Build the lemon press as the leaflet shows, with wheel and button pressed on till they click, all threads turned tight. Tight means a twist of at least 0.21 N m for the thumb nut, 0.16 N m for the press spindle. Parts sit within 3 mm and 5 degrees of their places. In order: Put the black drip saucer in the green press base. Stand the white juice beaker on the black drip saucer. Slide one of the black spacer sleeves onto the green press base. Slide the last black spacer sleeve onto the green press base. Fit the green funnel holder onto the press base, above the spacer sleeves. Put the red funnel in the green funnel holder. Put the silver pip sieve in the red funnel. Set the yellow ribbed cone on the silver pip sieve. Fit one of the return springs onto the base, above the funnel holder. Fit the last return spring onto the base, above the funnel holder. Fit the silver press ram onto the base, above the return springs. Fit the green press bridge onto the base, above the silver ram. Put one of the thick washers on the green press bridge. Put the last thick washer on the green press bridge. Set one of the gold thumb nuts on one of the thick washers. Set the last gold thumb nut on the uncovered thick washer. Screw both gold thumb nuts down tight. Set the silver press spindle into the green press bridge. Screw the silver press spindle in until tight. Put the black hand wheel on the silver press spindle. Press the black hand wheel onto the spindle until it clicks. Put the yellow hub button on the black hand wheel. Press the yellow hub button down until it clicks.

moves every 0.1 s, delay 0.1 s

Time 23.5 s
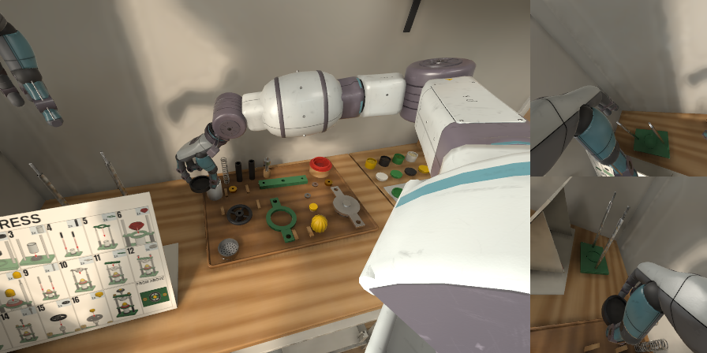C542 R443623387501600500405501531040t522516653i522597655m508555579e583551374 L396548349500600499578500438119t522514652i530370654m506370654e369526232 E448542

R443489523501493501500e446505514
R443492518501486501500e445504511
R448496512501481501500e447505508
R453499506501479501500e450506505
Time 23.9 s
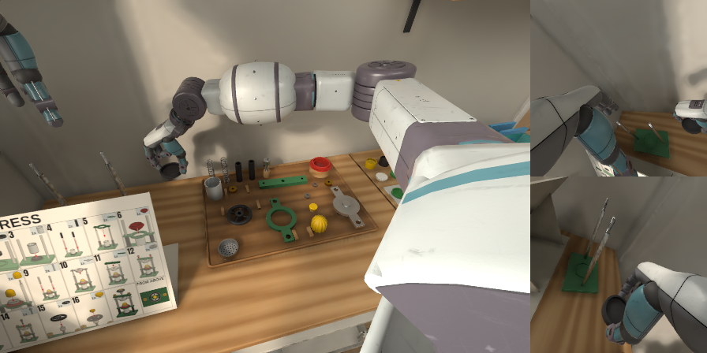C542 R418619396501600500401501517040t522516653i522597655m508555579e559554380 L396548349500600499578500438119t522514652i530370654m506370654e369526232 E448542

R459502501501478501500
R462503496501478501500
R466507491501478500500
R468508488500478500500
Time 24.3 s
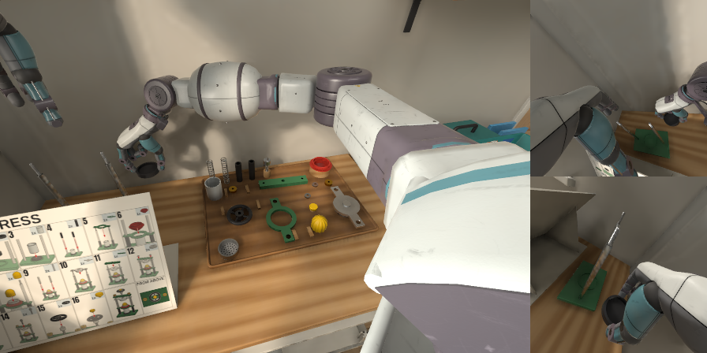C542 R400620396500600500401500483040t522516653i522597655m508555579e538557381 L396548349500600499578500438119t522514652i530370654m506370654e369526232 E448542

R470510485500478501500
R473513482501478501500e459511493
R476514479501478500500e460508492
R478514477500478500500
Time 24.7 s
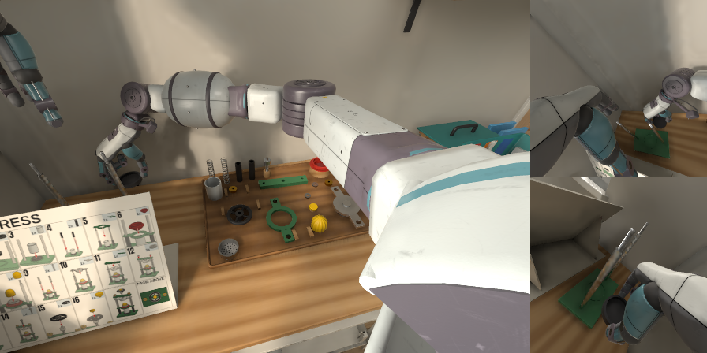C542 R388625389500600501412500452040t522516653i522597655m508555579e519563379 L396548349500600499578500438119t522514652i530370654m506370654e369526232 E448542

R480518474500478500500
R481520472500478500500
R484522470500479500500
R487523471501481500500e470510486
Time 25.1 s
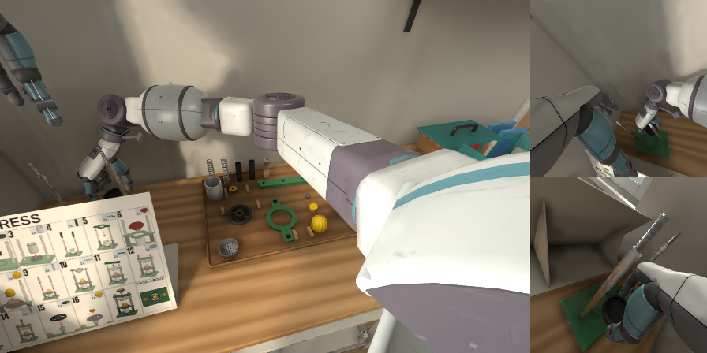C542 R379632377499600500433500425040t522516653i522597655m508555579e503568373 L396548349500600499578500438119t522514652i530370654m506370654e369526232 E448542

R491524474501485499500e475508488
R493523479500489499500e480510489
R497521487500493500500e488511492
R499515496500497500500e494507495
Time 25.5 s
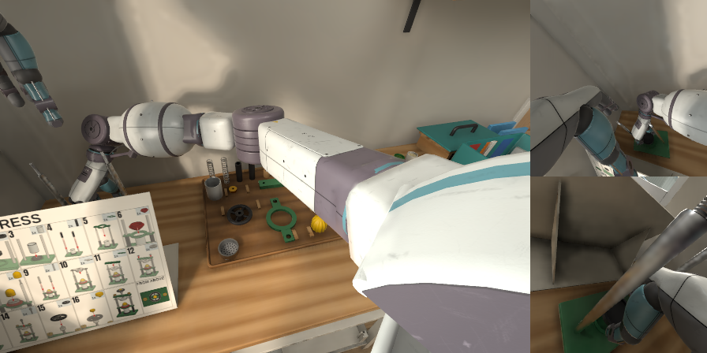C542 R375643367500600500451500413040t522516653i522597655m508555579e492573368 L396548349500600499578500438119t522514652i530370654m506370654e369526232 E448542

R500508499500499500500e497503498
hold
hold
R500499501500500500500
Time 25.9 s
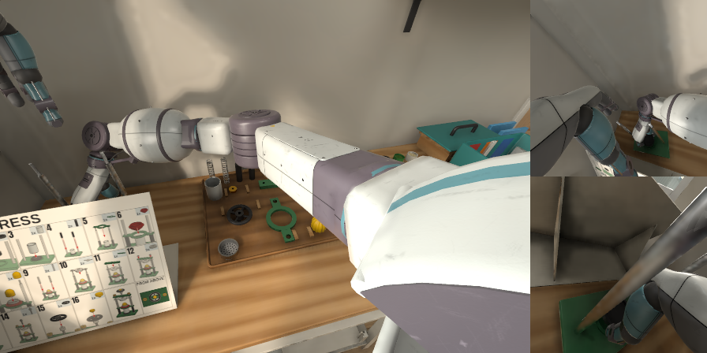C542 R375646366500600501452500412040t522516653i522597655m508555579e490575366 L396548349500600499578500438119t522514652i530370654m506370654e369526232 E448542

hold
hold
R500502500
R500503500500499500500
R500506500
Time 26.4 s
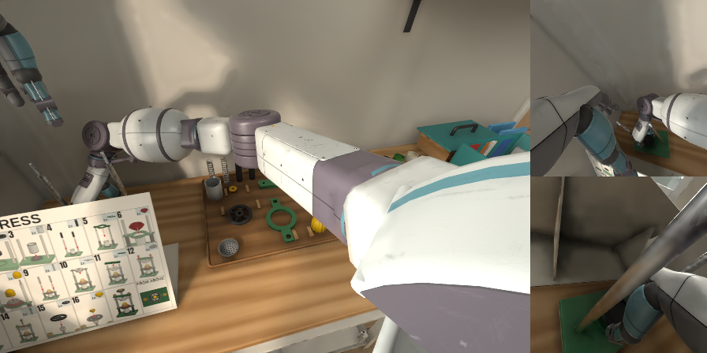C542 R375646366500600500452500412040t522516653i522597655m508555579e490575366 L396548349500600499578500438119t522514652i530370654m506370654e369526232 E448542

R500508500
R500510500
R499508500
R500505500
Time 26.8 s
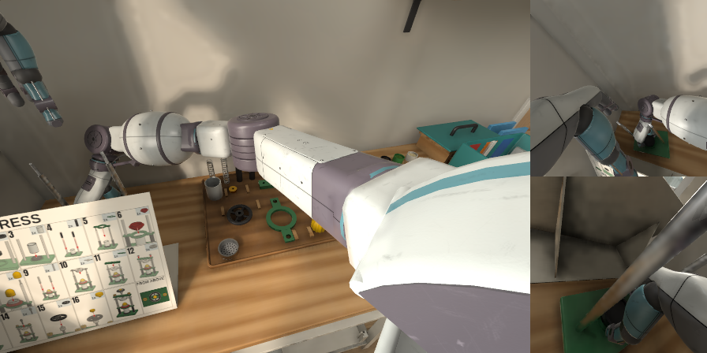C542 R375650366500600500453500412040t522516653i522597655m508555579e490577365 L396548349500600499578500438119t522514652i530370654m506370654e369526232 E448542

hold
hold
hold
R500500500t502511499i501489499
Rt500504500i500496500
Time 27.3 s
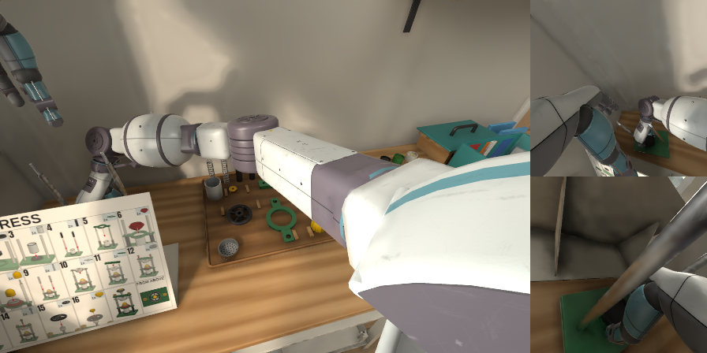C542 R375651366500600500453500412040t522516653i522597655m508555579e489578365 L396548349500600499578500438119t522514652i530370654m506370654e369526232 E448542

R500500499t500499500i500501500
R500498499
R500491500i500501500
R500482501t500499500
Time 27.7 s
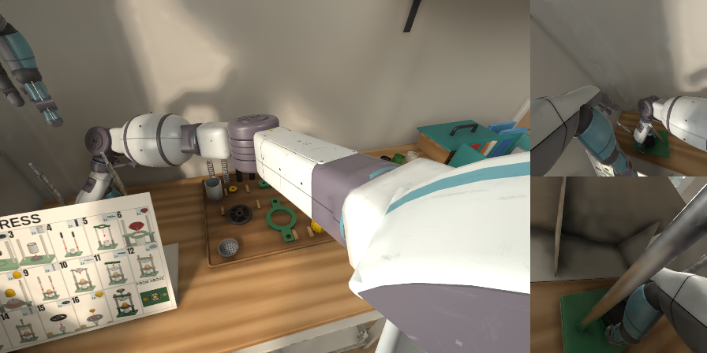C542 R375650366500600500453500412043t522514653i521599655m508555579e490578365 L396548349500600499578500438119t522514652i530370654m506370654e369526232 E448542

R500472501t500497500i500503500e504485506
R501464502t500498500m500500501e505481508
R502454506500504500500t500496500i500505500m500499503e510478510
R504448510500509500500t500497500i500505500m500500507e516475513
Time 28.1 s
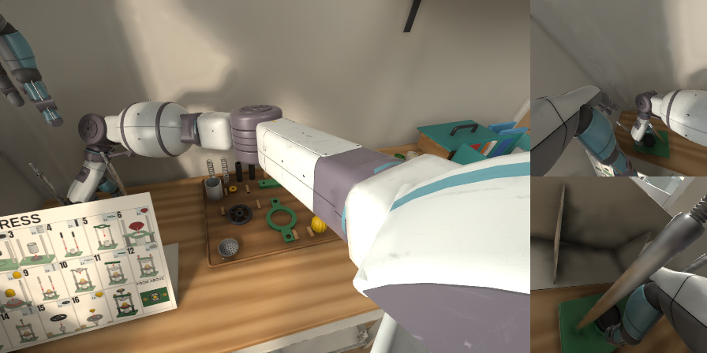C542 R375639367500600501453500412046t522512653i521602655m508555579e491572368 L396548349500600499578500438119t522514652i530370654m506370654e369526232 E448542

R506442516500513500500t500498500m500499509e521473514
R509443520499516500500m500500508e524474514
R512443526499519500500m500500506e528474514
R516447530499521500500e532475513
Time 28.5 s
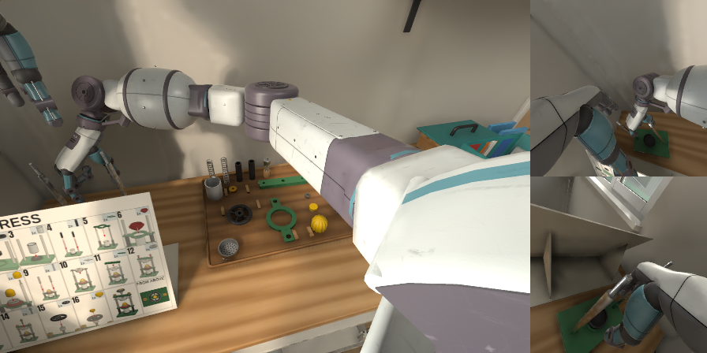C542 R378615373500600501438501422051t522509653i521606655m508554589e500561374 L396548349500600499578500438119t522514652i530370654m506370654e369526232 E448542

R521454532499520500500m500500502e534477512
R527462531500518500500
R535476525500516500500m500500501
R542485519500514500500
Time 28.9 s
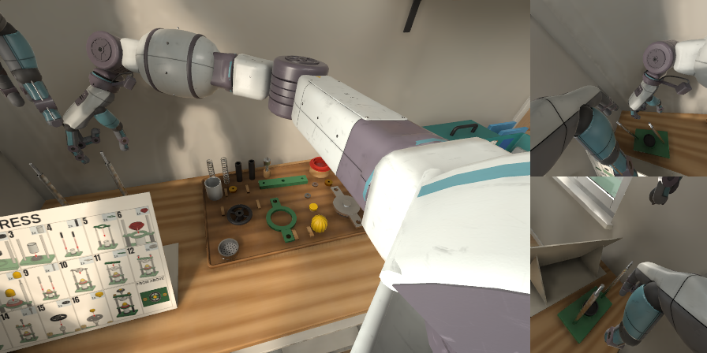C542 R387595386500600501417500444051t522509653i521606655m508554592e514551379 L396548349500600499578500438119t522514652i530370654m506370654e369526232 E448542

R552498513500513500500e560495507
R559505509499511500500e565497504
R562511509499506500500e566502499
R562516510e559504496
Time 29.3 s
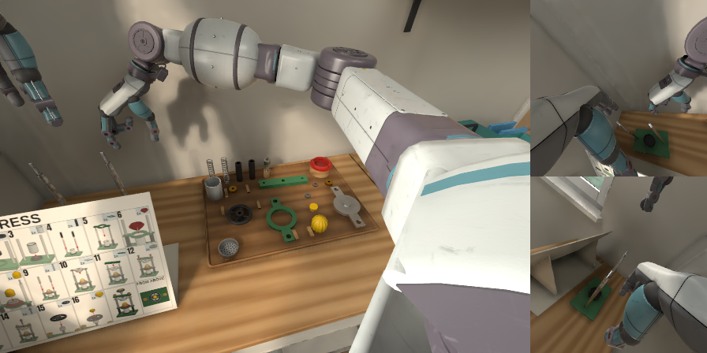C542 R409592392500600501408500461051t522509653i521606655m508554593e540548382 L396548349500600499578500438119t522514652i530370654m506370654e369526232 E448542

R559522511e555505493
R555529513e547505492
R548536514
R541544514
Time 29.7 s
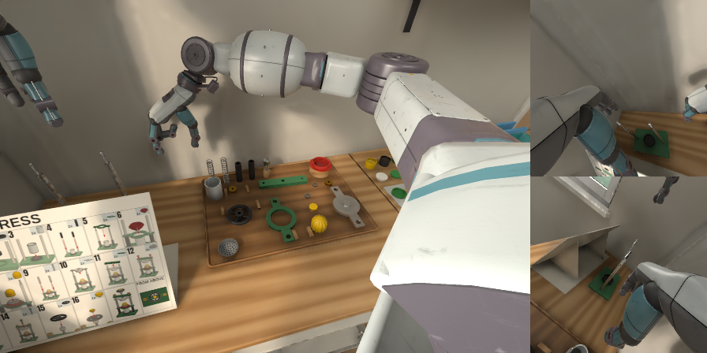C542 R434601397499600501407500463051t522509653i521606655m508554593e565550379 L396548349500600499578500438119t522514652i530370654m506370654e369526232 E448542

R530549511
R520550509
R510545505e503508498
R505536502
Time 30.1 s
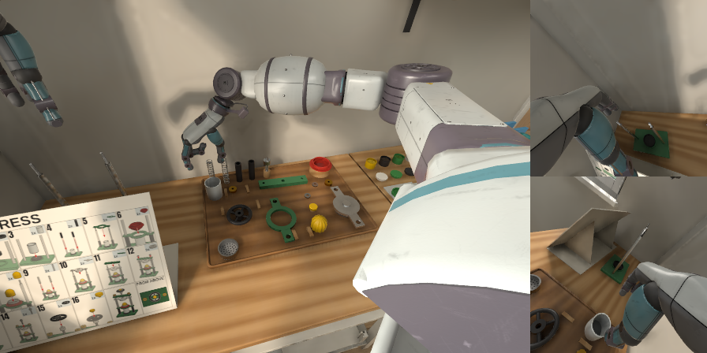C542 R448621402500600500407500462051t522509653i521606655m508554593e575555376 L396548349500600499578500438119t522514652i530370654m506370654e369526232 E448542

R502526501
R500519500
R500509500
R500503500
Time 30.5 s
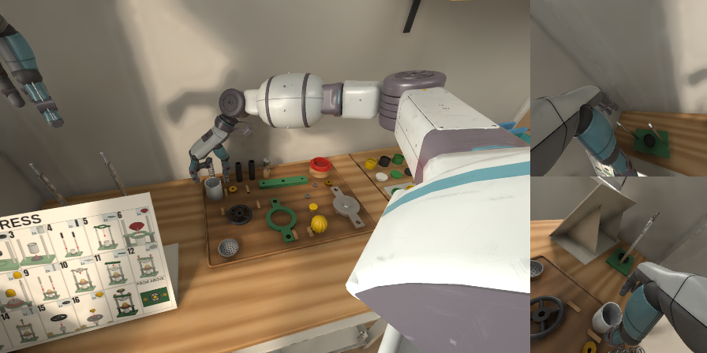C542 R449634403500600500407500462051t522509653i521606655m508554593e574558376 L396548349500600499578500438119t522514652i530370654m506370654e369526232 E448542

hold
hold
hold
R500506500
R500513500
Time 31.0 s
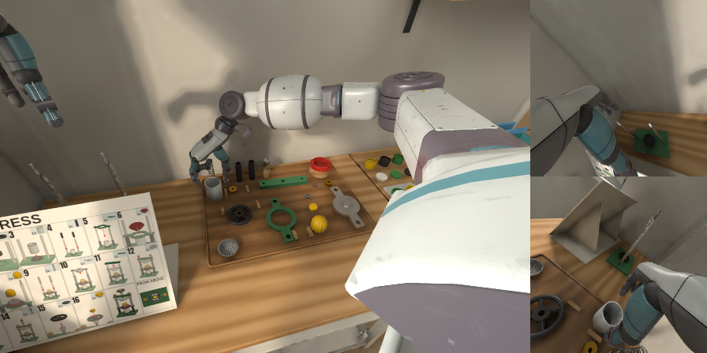C542 R449635403500600500407500462051t522509653i521606655m508554593e574558376 L396548349500600499578500438119t522514652i530370654m506370654e369526232 E448542

R500516500
R500515500501501500500t500502500i500498500
R501512500t500506500i500495500
R501509499t500509500i500492500
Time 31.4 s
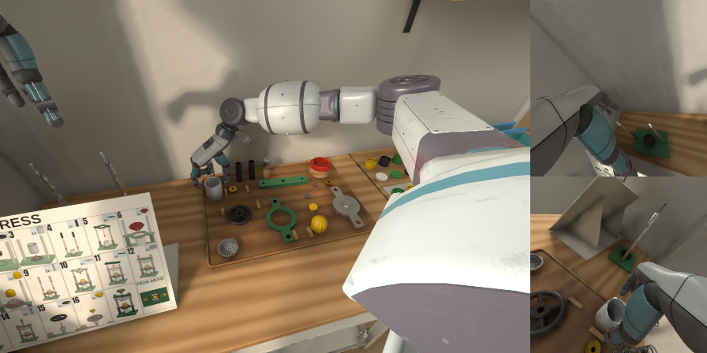C542 R449641403500600500407500463050t522510653i521606655m508554593e573560376 L396548349500600499578500438119t522514652i530370654m506370654e369526232 E448542

R500505500t500511500i500490500
Rt499511500i500490500
Rt500510500i501489500
Rt500498500i500499500
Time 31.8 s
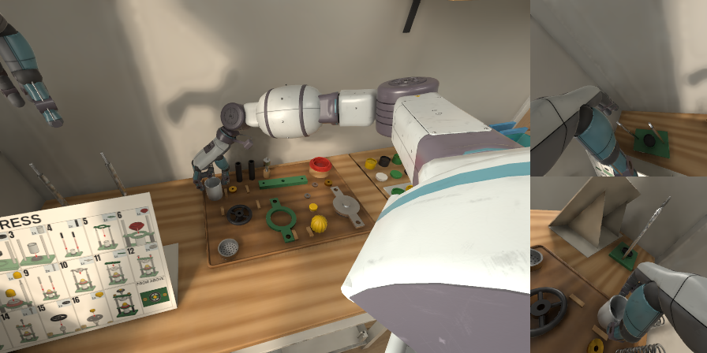C542 R449644403500600501407500463033t521521653i521595655m508554593e573561376 L396548349500600499578500438119t522514652i530370654m506370654e369526232 E448542

Rt501502499i501495499m500500499
Rt501509498i501490498m500499496
Rt501514498i502487498
Ri501488498m500500496
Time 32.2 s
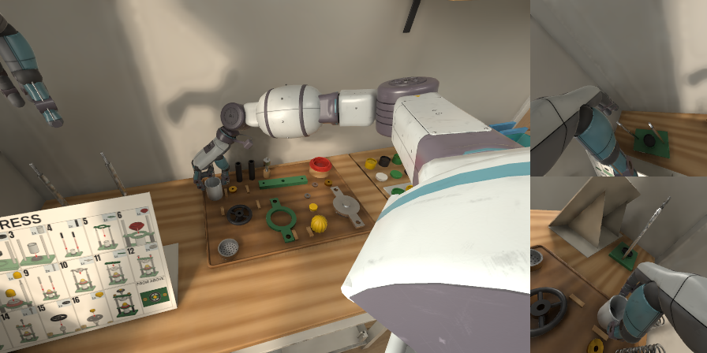C542 R449644403500600501407500463031t522521653i522592654m509554590e573561376 L396548349500600499578500438119t522514652i530370654m506370654e369526232 E448542

Rt501515498i502486498m500500496
Rm500500496
Rm500500496
hold
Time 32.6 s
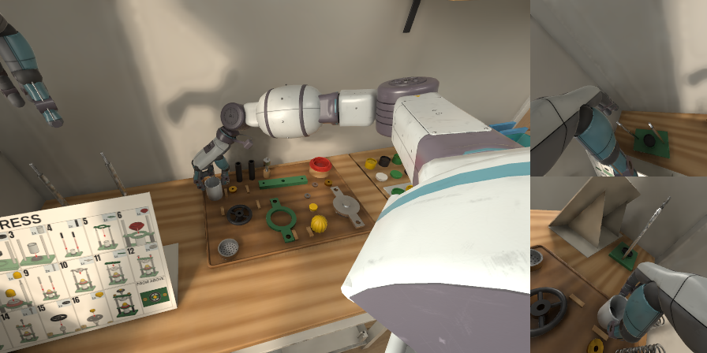C542 R449644403500600501407500463031t522522653i522592654m509554585e573561376 L396548349500600499578500438119t522514652i530370654m506370654e369526232 E448542

R500498500m500500496
R500492500
R499485499m500501497
R495477497e499491502
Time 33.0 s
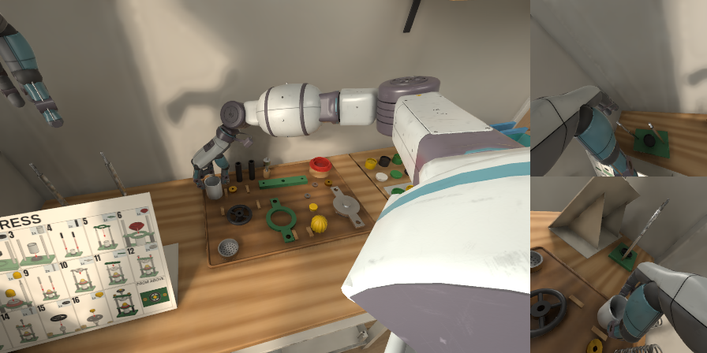C542 R450641403500600501407500463031t522522653i522592654m509554581e573561376 L396548349500600499578500438119t522514652i530370654m506370654e369526232 E448542

R490471494e496489503
R478467491m500501499
R465466489
R455467491
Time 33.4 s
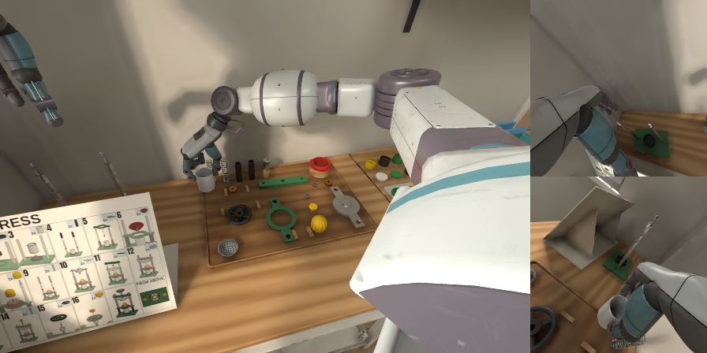C542 R442628400500600501407500463032t522522653i522592654m509555579e571557377 L396548349500600499578500438119t522514652i530370654m506370654e369526232 E448542

R448469493
R444471495e451497508
R443474496e447494507
R442478495e445495504
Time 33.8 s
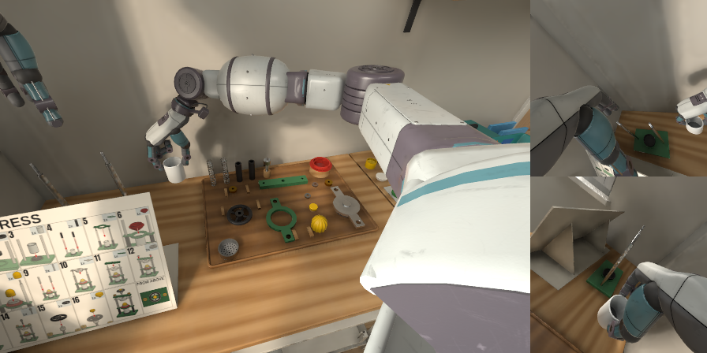C542 R420615397500600500407500463032t522522653i522592654m509556579e554556381 L396548349500600499578500438119t522514652i530370654m506370654e369526232 E448542

R441483492500499500500e442496501
R443490486501496500500
R448497481501492500500
R458504478501486501500
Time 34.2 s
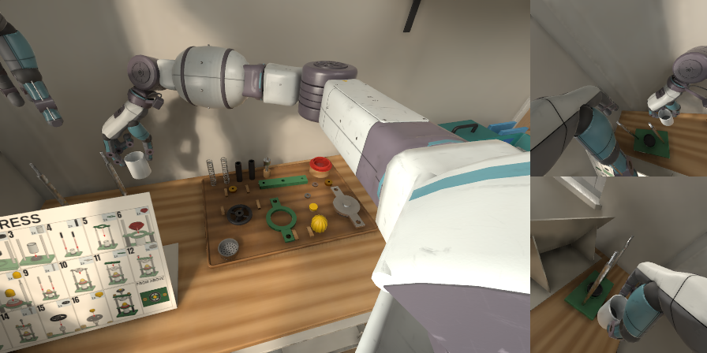C542 R398609393501600500408501461032t522522653i522592654m509556579e529554381 L396548349500600499578500438119t522514652i530370654m506370654e369526232 E448542

R468508477500481501500
R477512477500479501500e463508490
R482513476500479501500e466506490
R485515476500479500500e467508489
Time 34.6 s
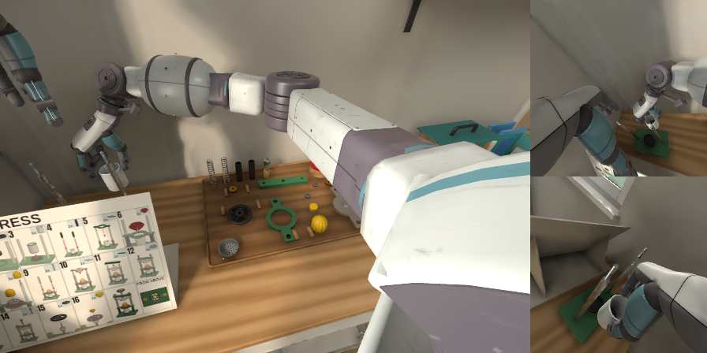C542 R382613382500600500424500435032t522522653i522592654m509556579e509558377 L396548349500600499578500438119t522514652i530370654m506370654e369526232 E448542

R487519475500479500500e468510488
R489522475500480500500
R491524476500483500500
R494528480501490499500
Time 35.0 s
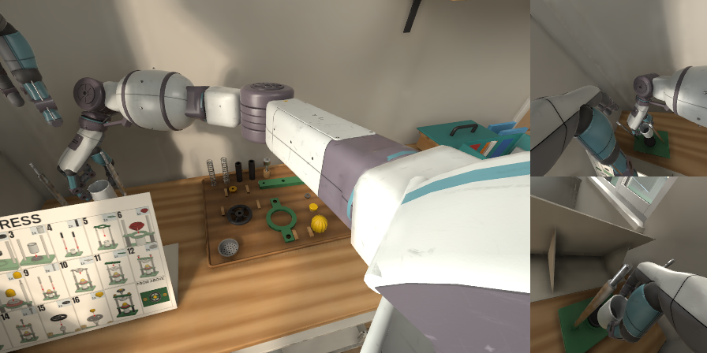C542 R377622371500600500447500415032t522522653i522592654m509556579e496562372 L396548349500600499578500438119t522514652i530370654m506370654e370526232 E448542

R497527486501496499500
R499522492
R500516498
R500509500
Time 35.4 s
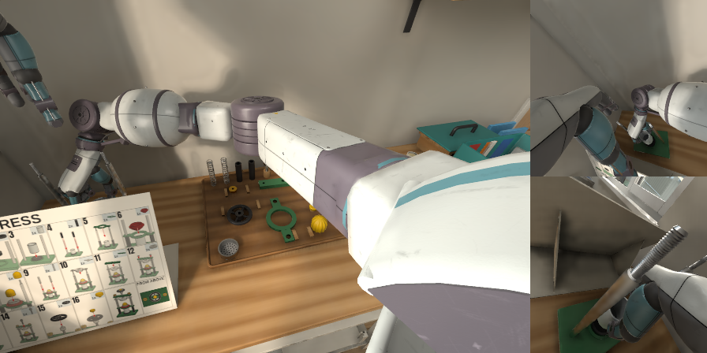C542 R375632366501600501453501412032t522522653i522592654m509556579e491568369 L396548349500600499578500438119t522514652i530370654m506370654e369526232 E448542

hold
hold
hold
hold
R500501501499500500500
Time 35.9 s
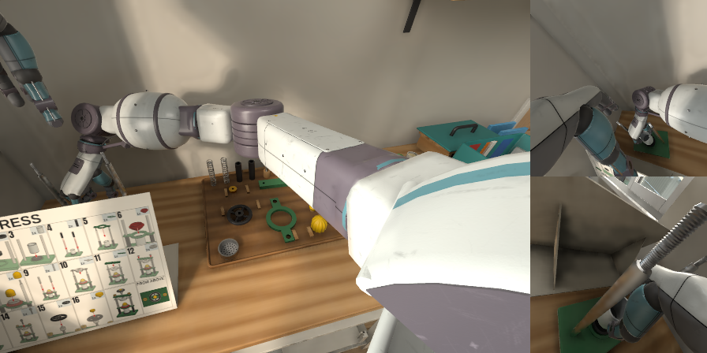C542 R375634366500600501453501412032t522522653i522592654m509556579e491570368 L396548349500600499578500438119t522514652i530370654m506370654e369526232 E448542

R500503501
R500507500e498500500
R500510500
R500512500
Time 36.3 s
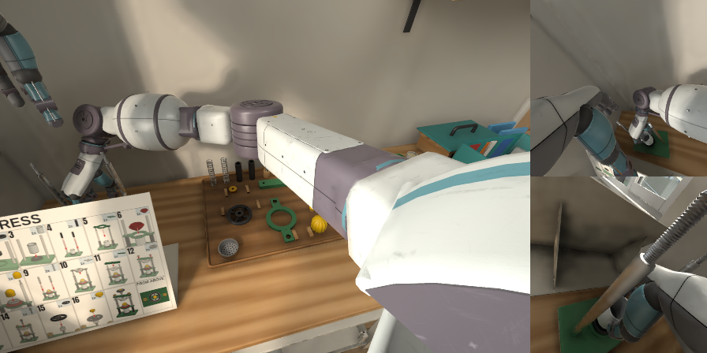C542 R375635366501600500453500412032t522522653i522592654m509556579e491570368 L396548349500600499578500438119t522514652i530370654m506370654e369526232 E448542

R500511500
R500507500
hold
hold
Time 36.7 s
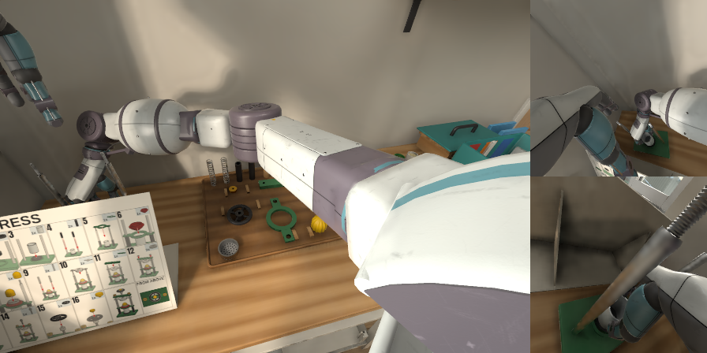C542 R375639367501600500453500412032t522522653i522592654m509556579e490572367 L396548349500600499578500438119t522514652i530370654m506370654e369526232 E448542

Rt501511499i501489499 L509500493
Rt500504500i500496500 L519500486e498497495
Rt500499500i500500499 L528500479e498494494
R500499500i500500499 L533499475e498481489
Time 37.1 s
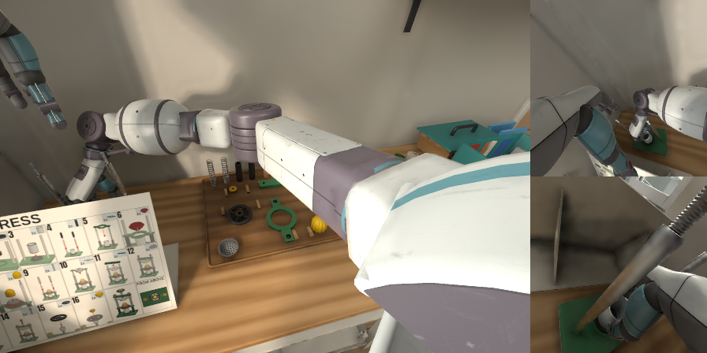C542 R375640366501600500453500412032t522522653i522593655m509556579e491572367 L400548346500600499578500438119t522514652i530370654m506370654e369526231 E448542

R500492500t500499500i500501500 L534500473e500474489
R500481500 L533498474500500499500e501470488
R501472501t500497500i500503501 L528499479e501477492
R503466504500502499500t500494500i500506500m500499504e502490503 L521499484e503480494
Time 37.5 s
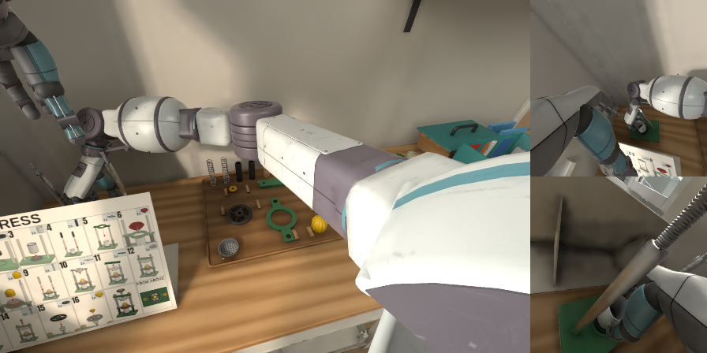C542 R375636367501600500453500412035t522520653i522595655m509556579e491570368 L414548335500600500578500438119t522514652i530370654m506370654e369516226 E448542

R509464514499509498500i500507500m500500507e516482511 L512500491e502487497
R517468523498515498500t500504500i500497500m500499513e528480517
R524471529498520497500t500507500i500492500e537483518
R528476528497522497500i500489500e541487516
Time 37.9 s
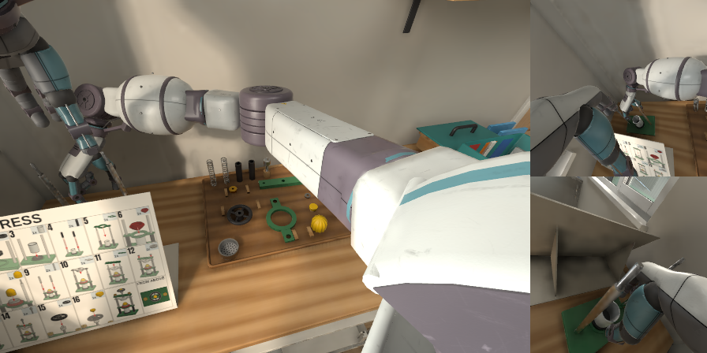C542 R379621372503600499442501418041t522516653i522600655m509555587e498563373 L420548331500600500578500438119t522514652i530370654m506370654e369511225 E448542

R531481525497522498500t500504500i500496500e544489515
R531485523496522498500t499503500i500497500
R530488520496522498500t499503500
R530490518496521498500t500499500
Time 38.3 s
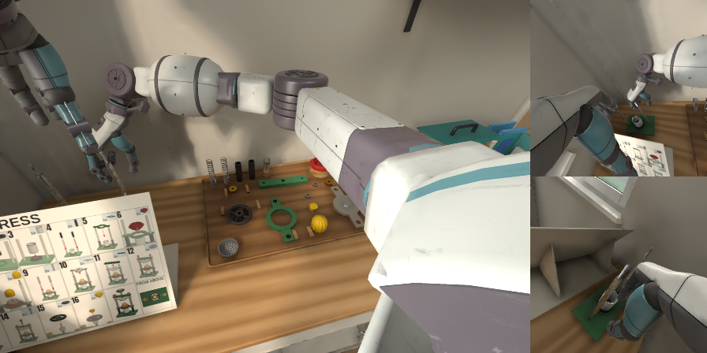C542 R392612383505600493419500442029t521523653i522591655m509554593e516558379 L420548331501600500578499438119t522514652i530370654m506370654e369511225 E448542

R530491517496521498500t501503499i501495499m500500499
R530492515496522498500t500501500i500499500m500500501e544490504
R530494514496522499500t500502500i500498500m500500501e545490502
R530494512496522500500t501507499i501494499m500500498e545492500
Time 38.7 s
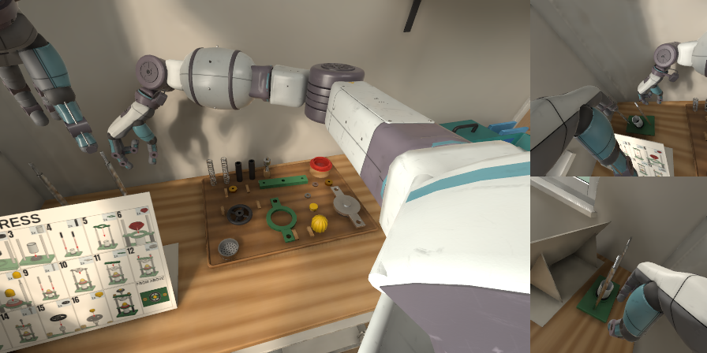C542 R405608390505599486404501471025t521525653i522588654m509554592e535555381 L420548331501600500578499438119t522514652i530370654m506370654e369511224 E448542

R531496511496522500500t500501500i500501500m500501500e542493499
R530496511496522500500e542492497
R530496511496522500500m500500501
R530497510496521500500
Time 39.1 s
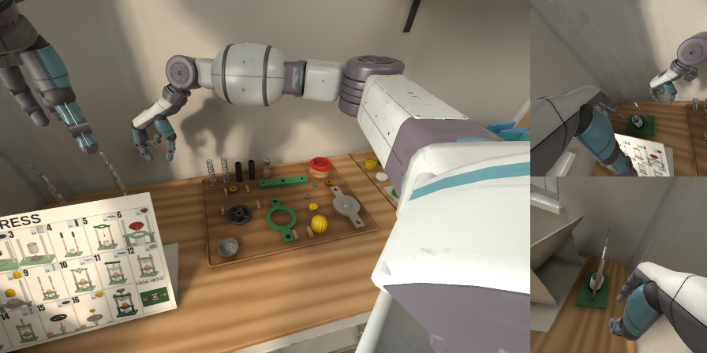C542 R418606395499598479400500505024t522528653i522588655m509555593e554551381 L420548331501600500578499438119t522514652i530370654m506370654e369511225 E448542

R531498509496521501500
R531498509496522501500
R531499509496522502500
R531500509497522502500
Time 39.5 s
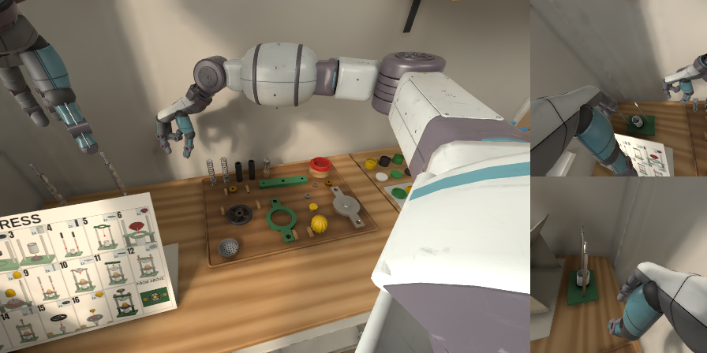C542 R431605399490596475407500537025t521526653i522589655m509554593e572549378 L420548331501600500578499438119t522514652i530370654m506370654e369511225 E448542

R532500509497522502500
R532500509497522502500
R533502509497522502500
R533503509497522503500
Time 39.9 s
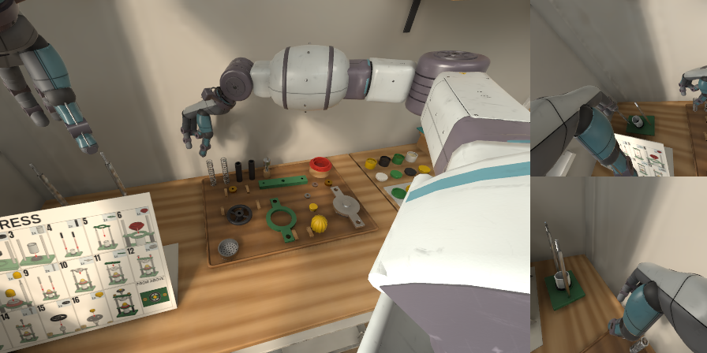C542 R444605403479595476425500566025t521526653i522589655m509554593e588547372 L420548331501600500578499438119t522514652i530370654m506370654e369511225 E448542

R534504510497522503500
R534505511498521503500
R535507513498521503500
R536511515498522503500
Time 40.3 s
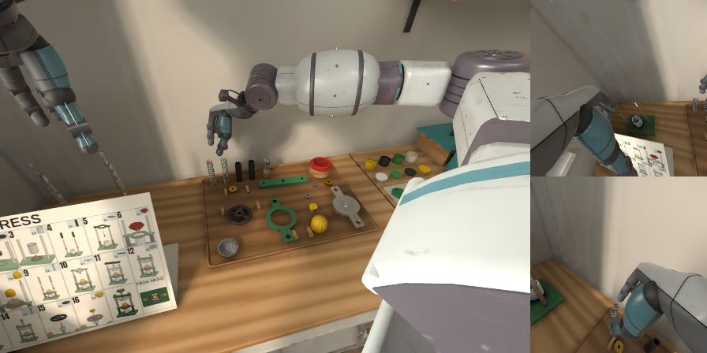C542 R459606408467592482450499587025t521526653i522589655m509554593e601545365 L420548331501600500578499438119t522514652i530370654m506370654e369511225 E448542

R537514518499522504500
R537519520499522504500
R534525525499520503500
R529531526500517502500
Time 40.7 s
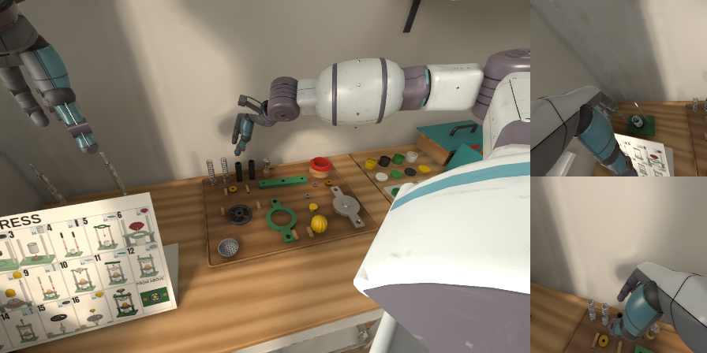C542 R474612416456590492481499598025t521526653i522589655m509554593e611543359 L420548331501600500578499438119t522514652i530370654m506370654e369511225 E448542

R520533522500510501500
R511532516
R504526509
R501519503
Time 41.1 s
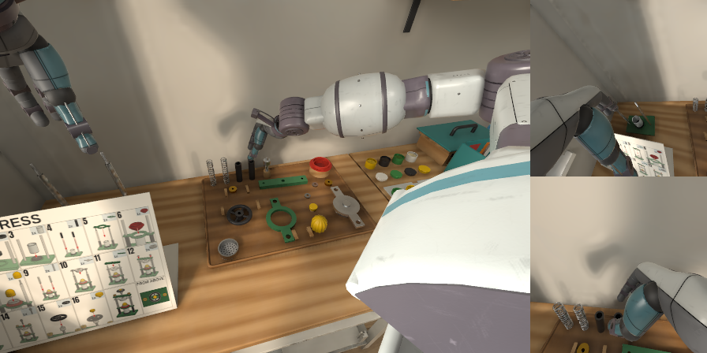C542 R483624425453589499497500600025t521526653i522589655m509554593e612543358 L420548331501600500578499438119t522514652i530370654m506370654e369511225 E448542

R501510500
hold
hold
hold
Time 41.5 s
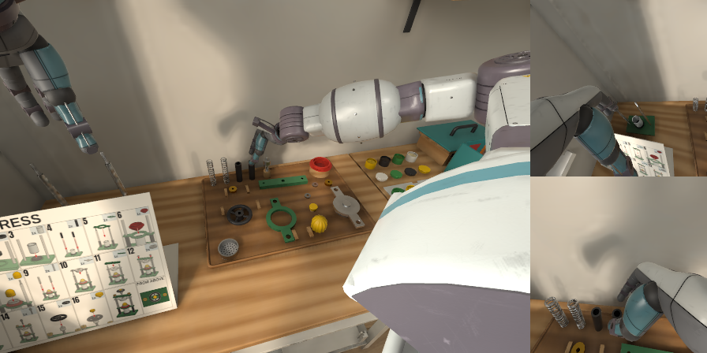C542 R484631427454589499497499600025t521526653i522589655m509554593e611544359 L420548331500600500578499438119t522514652i530370654m506370654e369511225 E448542

hold
R500507500
R500513500
R499515500
